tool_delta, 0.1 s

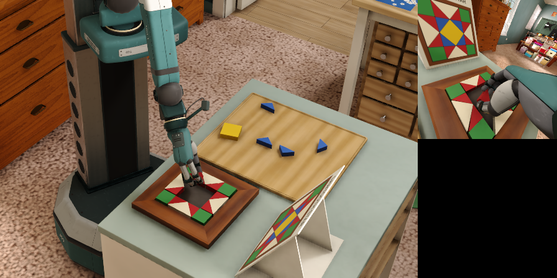R 17 1279 1350, 41 91 -6, -11 -1 -99, 25, tips 15 28 123, 24 67 125, 6 68 125. Base. Camera 1352, 2 65 76, 100 -4 0

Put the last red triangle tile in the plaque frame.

R492516501498499501485t500503499i500499500m500497499 B500500500
